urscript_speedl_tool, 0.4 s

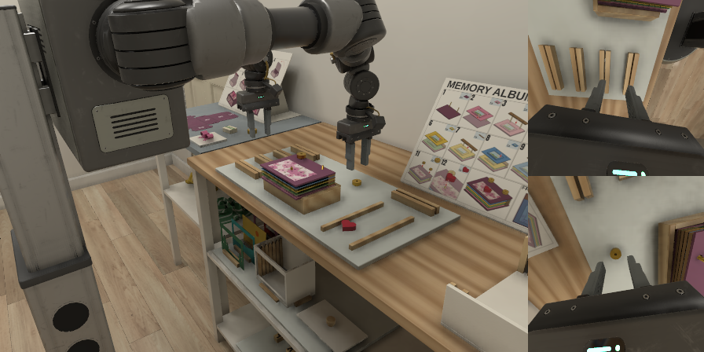R 223 434 1013, 0 100 0, -84 0 -54, 40. L -32 379 1148, 0 100 0, -91 0 -41, 36. Base. Camera 512, -2 41 91, 100 5 0

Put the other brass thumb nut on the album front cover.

speedl(in_tool([-0.003, -0.001, 0.010, 0.00, 0.00, 0.00]), a=5) # right
rq_move(162) # right
speedl(in_tool([-0.006, 0.002, 0.000, 0.01, 0.01, -0.25]), a=5) # left
rq_move(170) # left
set_base([0.000, 0.000, 0.000])
